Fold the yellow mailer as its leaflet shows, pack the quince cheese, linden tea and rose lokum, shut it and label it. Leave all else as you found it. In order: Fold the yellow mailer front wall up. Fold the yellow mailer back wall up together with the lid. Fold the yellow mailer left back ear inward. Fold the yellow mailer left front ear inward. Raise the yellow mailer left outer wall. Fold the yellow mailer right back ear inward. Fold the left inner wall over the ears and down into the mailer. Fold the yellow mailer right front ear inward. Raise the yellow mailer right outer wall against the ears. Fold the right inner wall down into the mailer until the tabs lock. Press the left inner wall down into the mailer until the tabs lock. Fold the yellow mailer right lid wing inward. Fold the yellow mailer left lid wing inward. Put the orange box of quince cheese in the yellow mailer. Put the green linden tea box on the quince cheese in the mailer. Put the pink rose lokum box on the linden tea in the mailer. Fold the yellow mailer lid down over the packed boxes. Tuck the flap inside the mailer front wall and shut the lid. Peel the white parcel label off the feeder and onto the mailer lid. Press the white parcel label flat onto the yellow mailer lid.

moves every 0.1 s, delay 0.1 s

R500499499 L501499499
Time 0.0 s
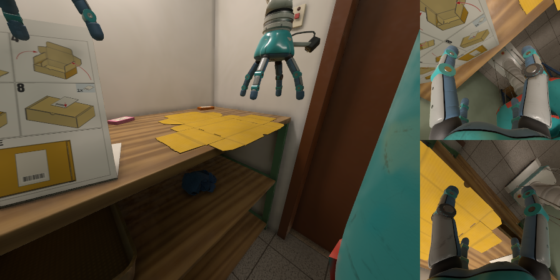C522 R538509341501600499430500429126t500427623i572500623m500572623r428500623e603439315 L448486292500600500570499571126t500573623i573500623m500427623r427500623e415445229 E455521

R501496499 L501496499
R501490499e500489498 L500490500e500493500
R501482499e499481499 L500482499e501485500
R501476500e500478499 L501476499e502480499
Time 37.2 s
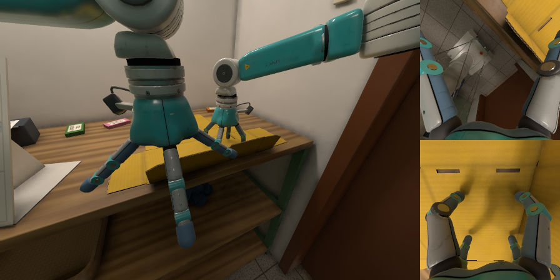C529 R512561348499600501466500406111t500438623i561500624m500562623r438500623e572487312 L484541289500600500459500591126t500604600i604500600m500396600r396500600e414483272 E484528

R500507497 L469498510500470500500
R504505491500498500500 L468499513500470500500
R507504483500497501500 L465500517500472500500
R509504476500496501500 L463502522500475500500
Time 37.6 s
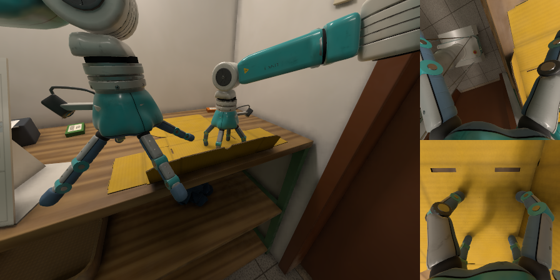C529 R512563347501600500467501406111t500438623i562500623m500562623r438500623e572487312 L470541294500600500423500563126t500604600i604500600m500396600r396500600e403483268 E484528

R511504473500495501500i500500501 L463505526500479500500
R512503472500495501500i499500501 L464508529500485501500
R510503475500495501500 L467509530500492501500
R506503484 L469511532500496500500
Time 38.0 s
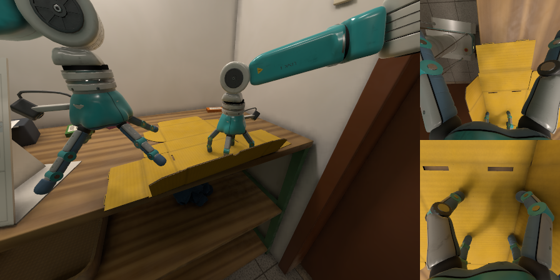C529 R516563337501600500474500403110t500438623i562500623m500561623r438500623e580486311 L454544306500600500407500536126t500604600i604500600m500396600r396500600e395484264 E484528

R502503494i499500501 L470512534
R500504502 L470512534501500500500
R499504504i498500501 L474510529e507501504
L487505516
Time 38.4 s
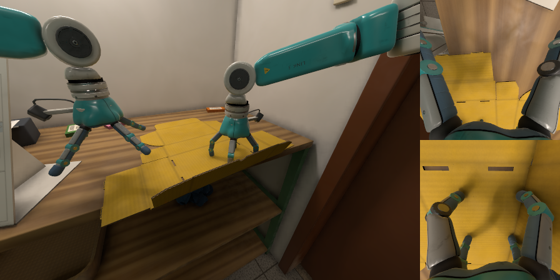C529 R517563334501600500476500403110t500438623i563500623m500562623r438500623e582486311 L440549320500600499405501532126t500604600i604500600m500396600r396500600e396487264 E484528

L497501505
Ri495500501
Ri495500502 L500499500
Ri494500502
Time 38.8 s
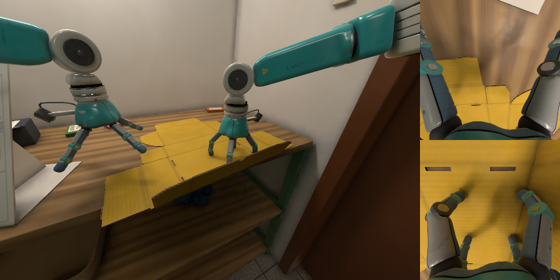C529 R517563334501600500476500403111t500439623i565500623m500563623r438500623e582486311 L436551325500600500405500532126t500604600i604500600m500396600r396500600e397487265 E484528

R501503499m500499500
R504503493500499501500i493500502
R505503489500498501500i492500502 L500499499
R504503490
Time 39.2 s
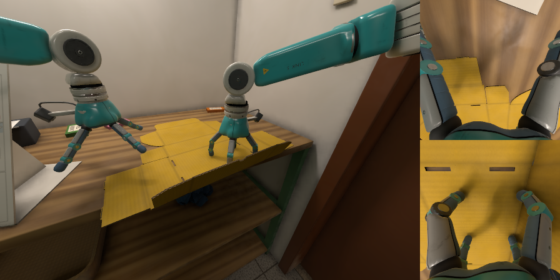C529 R518563333501600500476501403111t500438623i563500623m500562623r438500623e582485311 L436551325500600500405500532126t500604600i604500600m500396600r396500600e397487264 E484528

R502503496 L499499499
R499504502i495500501 L499499500
R498504504 L499499500
R499504504
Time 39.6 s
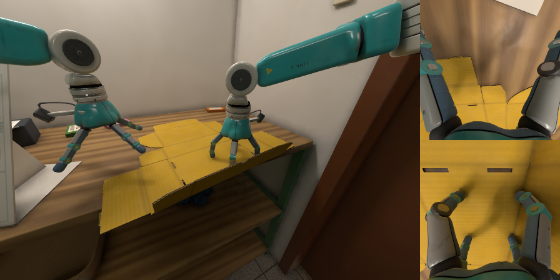C529 R518563332501600500477500403110t500438623i563500623m500561623r438500623e583486311 L435551325500600500405500532126t500604600i604500600m500396600r396500600e397487265 E484528

hold
L500499500
Ri493500501r500500501
hold
hold
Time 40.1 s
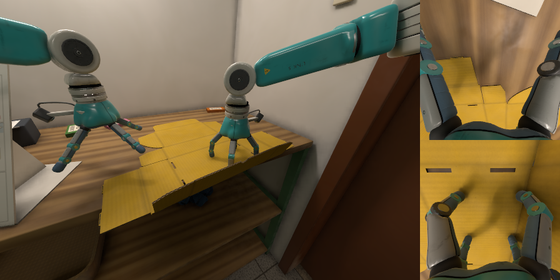C529 R518563333501600500477500403110t500438623i562500623m500561623r438500623e582486311 L435551325500600500405500532126t500604600i604500600m500396600r396500600e397487264 E484528

L500499499
Ri493500502r501500500
hold
hold
